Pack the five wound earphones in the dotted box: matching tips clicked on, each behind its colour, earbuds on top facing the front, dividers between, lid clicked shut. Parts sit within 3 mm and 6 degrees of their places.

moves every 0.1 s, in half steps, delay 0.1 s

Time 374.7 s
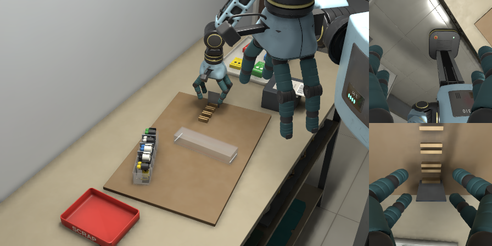C537 R524741603500600500409500541053t519466631i519534631m481534631r481466631e568623594 L531600398500600500469500595112t519566631i519434631m481434631r481566631e598582401

hold
hold
Rm500498500
Rm500497500r500503499
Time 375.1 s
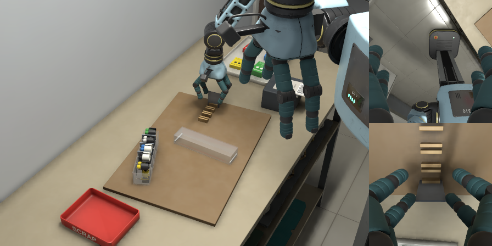C537 R524741603500600500409500541053t519466631i519534631m481528631r481472631e568623594 L531600398500600500469500595112t519566631i519434631m481434631r481566631e598582401

Rm500496500r500504499
Rm500495500r500506499
Rm500494499
Rm500493499r500507499
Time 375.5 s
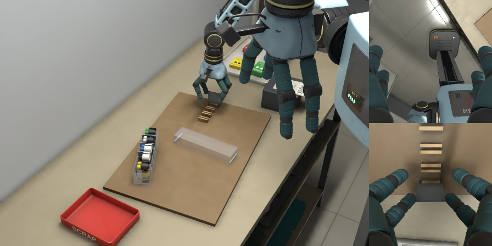C537 R524741603500600500409500541053t519466631i519534631m481528632r481473631e568623594 L531600398500600500469500595112t519566631i519434631m481434631r481566631e598582401

Rm500493498
hold
hold
R502492499
R502482499
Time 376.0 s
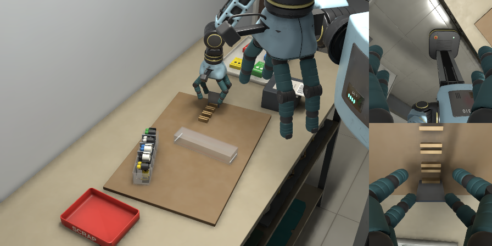C537 R524741603500600500409500541053t519466631i519534631m481527631r481473631e568623594 L531600398500600500469500595112t519566631i519434631m481434631r481566631e598582401

R502462499
R503444497
R504428499
R503420495
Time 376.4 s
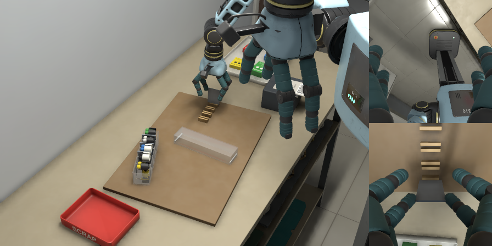C537 R524736603500600500409500541053t519466631i519534631m481527631r481473631e569620593 L531600398500600500469500595112t519566631i519434631m481434631r481566631e598582401

R493422485
R483430468500498500500
R465450438499494498500e490474482
R447468410499490498500e469490483
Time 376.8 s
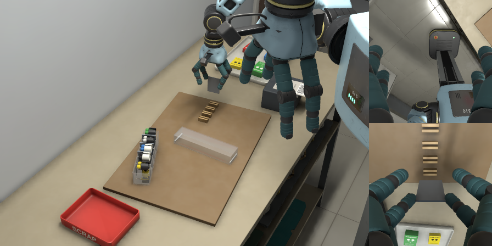C537 R523724601500600500409499540053t519466631i519534631m481527631r481473631e573611590 L531600398500600500469500595112t519566631i519434631m481434631r481566631e598582401

R433486387497488499500e453508486
R425494377498486501500
R423498372498486501500
R421498370499486503500
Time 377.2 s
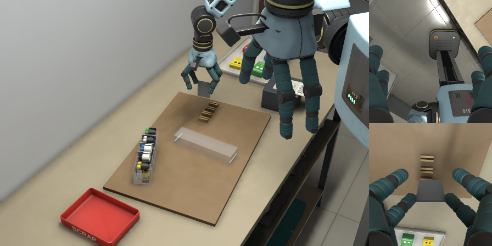C537 R513721586501600500406501535053t519466631i519534631m481527631r481473631e567611588 L531600398500600500469500595112t519566631i519434631m481434631r481566631e598583401

R421498370499486503500e435552490
R421496370499486503500e427546476
R421496370499486503500e416532456
R421496370499486503500e406518434
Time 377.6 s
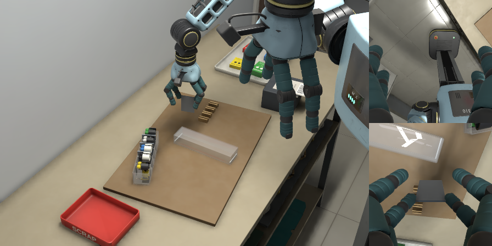C537 R500721566501600500404501527053t519466631i519534631m481527631r481473631e557618586 L531600398500600500469500595112t519566631i519434631m481434631r481566631e598583401

R420498368498486501500
R422500366498486501500
R423500363496486501500
R423502363497486503500
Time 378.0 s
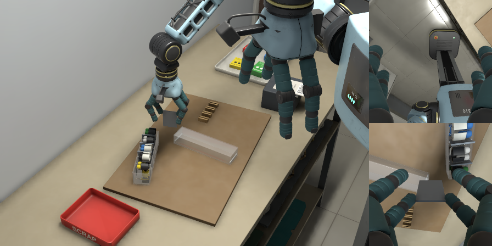C537 R487720546501600502402501520053t519466631i519534631m481527631r481473631e542620574 L531600398500600500469500595112t519566631i519434631m481434631r481566631e598582401

R427502370497486503500
R433506381497486503500
R451508409e458522413
R466510437497492503500e471510425
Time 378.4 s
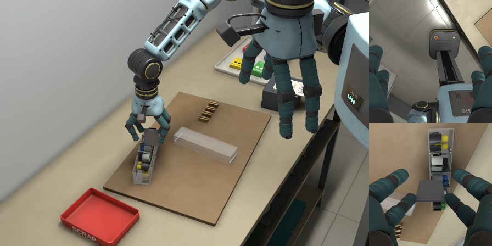C537 R475721526501600501401501513053t519466631i519534631m481527631r481473631e530623558 L531600398500600500469500595112t519566631i519434631m481434631r481566631e598582401

R482506466
hold
hold
hold
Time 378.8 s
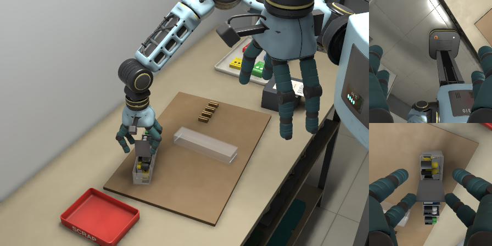C537 R471722518500600500400500510053t519466631i519534631m481527631r481473631e527624549 L531600398500600500469500595112t519566631i519434631m481434631r481566631e599582401

hold
hold
R502498499
L504504499
Re499508498 L504510501e494514500
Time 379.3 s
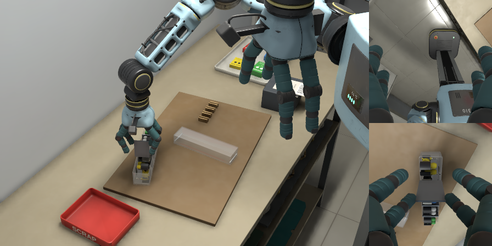C537 R471722518500600500400500510053t519466631i519534631m481527631r481473631e527624548 L531600398500600500469500595112t519566631i519434631m481434631r481566631e598582401

Re502512499 L504518501e494522500
Re504516501 L504524499e492530503
R502496499e505518503 L504530499e494534502
Re506522504 L504536499e494540502
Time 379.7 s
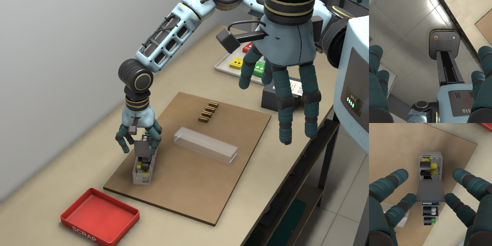C537 R471722518500600500400500510053t519466631i519534631m481527631r481473631e527625549 L531603398500600500469500595112t519566631i519434631m481434631r481566631e599585401

Re508524504 L504540501e494546500
Re508528506 L504546499e494550500
Re510530505 L504550499e494554500
Re510532505 L504554499e496556501
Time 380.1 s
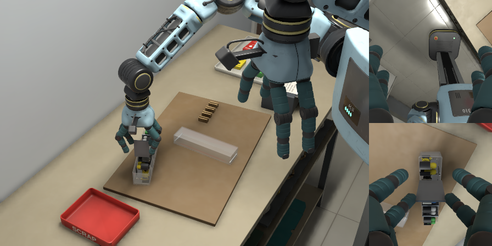C537 R471722518500600499400500510053t519466631i519534631m481527631r481473631e529628550 L531609398500600500469500595112t519566631i519434631m481434631r481566631e598591401

Re509534503 L504556499e496558499
Re509534503 L504558501e497558499
Re509536503 L504560501e497558499
Re509538503 L504560499e497558499
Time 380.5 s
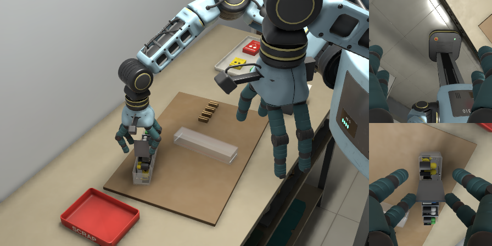C537 R470722518499600499400500510053t519466631i519534631m481527631r481473631e531632551 L531619398500600500469500595112t519566631i519434631m481434631r481566631e599599401

Re509538501 L504560499e497558499
Re509538501 L504558499e496558499
Re508538499 L504556499e496558501
Re508540499 L504552501e492558503
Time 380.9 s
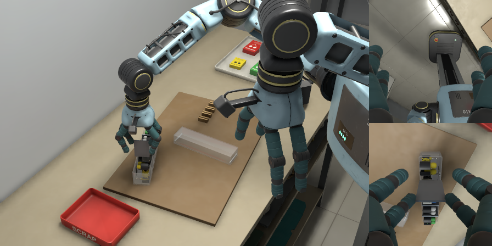C537 R470722518500600499400500510053t519466631i519534631m481527631r481473631e533638553 L531628398500600500469500595112t519566631i519434631m481434631r481566631e599608401

Re508540499 L504548501e489560506
Re508536497 L504542501e491554503
Re505532496 L502538499e492546503
R502500499e503526495 L502532499e494536500
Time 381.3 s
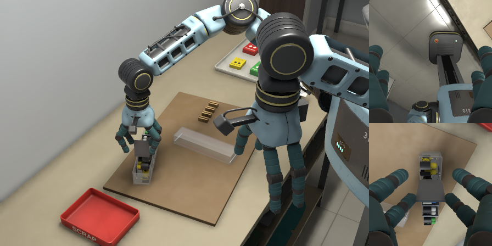C537 R471722518500600499400500510053t519466631i519534631m481527631r481473631e535643553 L531635398500600500469500595112t519566631i519434631m481434631r481566631e599617401

Re501522496 L504526499e496528499
L504518499e496520499
L504512499e496514501
hold
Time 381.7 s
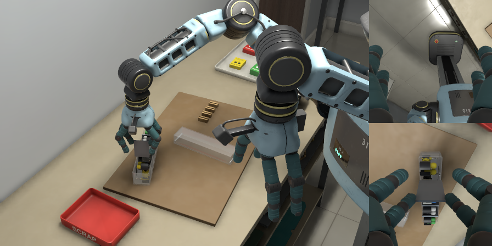C537 R470722518500600500400500510053t519466631i519534631m481527631r481473631e536646553 L531639398500600500469500595112t519566631i519434631m481434631r481566631e598622401

hold
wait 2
R503504501501500497500
R503510501501502496500e489516497
R499518503501502489500e480528492
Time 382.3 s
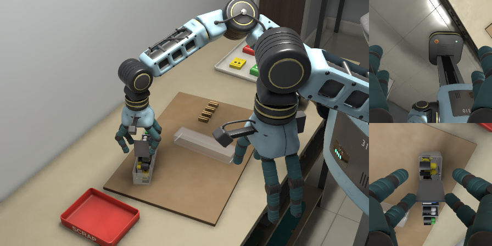C537 R470722518500600500400500510053t519466631i519534631m481527631r481473631e536647553 L531640398500600500469500595112t519566631i519434631m481434631r481566631e598622401

R496526501499502485500e472540486
R494530502499500484500e471544482
R496530501499500485500e474542485
R500524500499500490500e480534492
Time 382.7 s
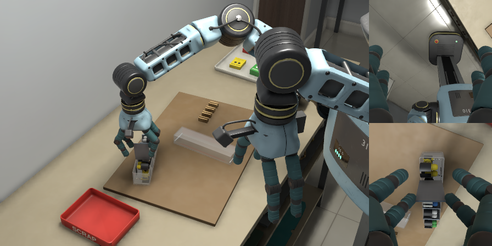C537 R470726518507600500401507511053t519466631i519534631m481527631r481473631e533652552 L531640398500600500469500595112t519566631i519434631m481434631r481566631e598623401

R502516499e487526498
R500508500
hold
R500500500501500502500
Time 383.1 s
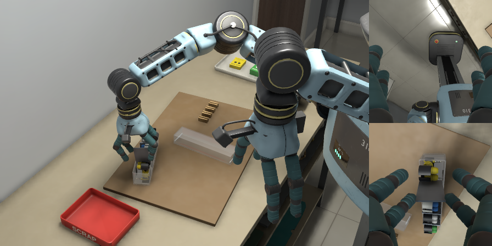C537 R469729518511599499401511510053t519466631i519534631m481527631r481473631e530656551 L531640398500600500469500595112t519566631i519434631m481434631r481566631e598622401

R502500499500500506500
R504500501501500510500
R508500499501500515500
R510502499501500515500
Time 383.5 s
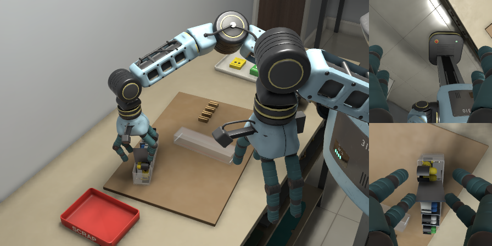C537 R469730518509600499401509511053t519466631i519534631m481527631r481473631e531656552 L531640398500600500469500595112t519566631i519434631m481434631r481566631e598622401

R512504498501500515500
R508506499
R506508500
R504506499
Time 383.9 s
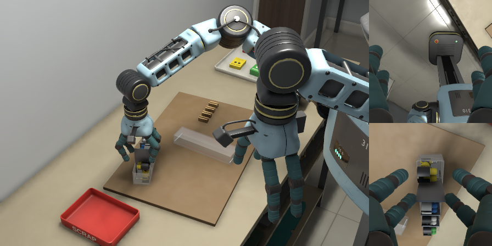C537 R470730518501600500401501510053t519466631i519534631m481527631r481473631e533654555 L531640398500600500469500595112t519566631i519434631m481434631r481566631e598622401

R504504499
hold
hold
hold
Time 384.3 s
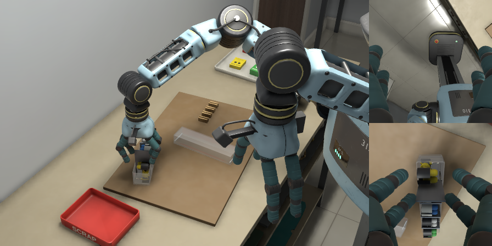C537 R470731518501600500401501511053t519466631i519534631m481527631r481473631e533654556 L531640398500600500469500595112t519566631i519434631m481434631r481566631e598622401

R502510499
R502522499
R502538499
R503546501
R503542501
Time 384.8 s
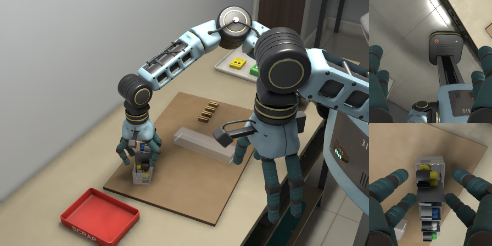C537 R470734518501600500401501511053t519466631i519534631m481527631r481473631e533655555 L531640398500600500469500595112t519566631i519434631m481434631r481566631e598622401

R503530501
R504516499
hold
R504502499
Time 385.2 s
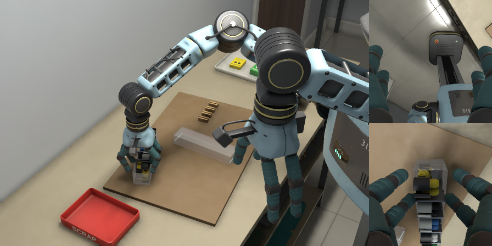C537 R470740518501600500401501511053t519466631i519534631m481527631r481473631e531657555 L531640398500600500469500595112t519566631i519434631m481434631r481566631e598622401

hold
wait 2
Rm500500501r500501500
Rm500501500r500501500
Rt500498500i500502500m500502500r500498500
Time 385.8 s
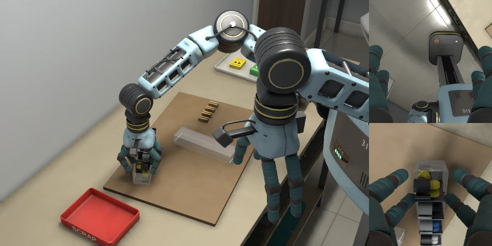C537 R470740518501600500401501511053t519466631i519534631m481528631r481472631e531657555 L531640398500600500469500595112t519566631i519434631m481434631r481566631e598622401

Rt500495500i500505500m500504500r500496500
Rt500493500i500507500m500512500r500487500
Rt500496500i500504500
Ri500502500m500508500r500491500
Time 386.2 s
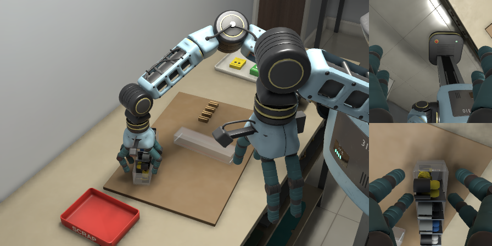C537 R470740518501600500401501511063t519460631i519539631m481534632r481466632e531657555 L531640398500600500469500595112t519566631i519434631m481434631r481566631e598622401

hold
R502494499r500499500
R502488499
R505476503500506500500
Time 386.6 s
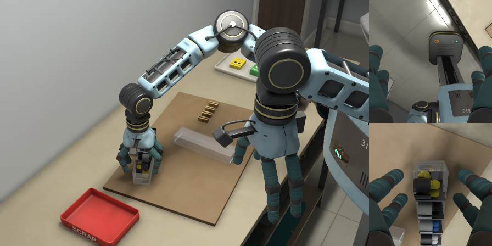C537 R470740518501600500401501511064t519460631i519540631m481540631r481460632e531657555 L531640398500600500469500595112t519566631i519434631m481434631r481566631e598622401

R513464508500514500500
R530460520500534500500
R549466534502558499500
R568478547502580499500
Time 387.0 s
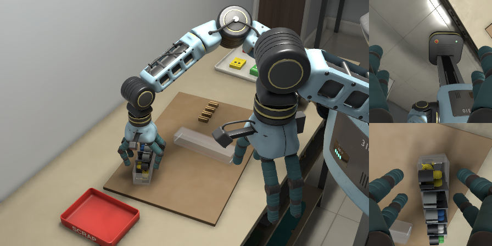C537 R473735520501600500402501521064t519460631i519540631m481540631r481460632e533655557 L531640398500600500469500595112t519566631i519434631m481434631r481566631e598622401

R582488555502596499500
R587496559500604500500
R590498563500608500500e567472562
R592500562499610498500e572474558
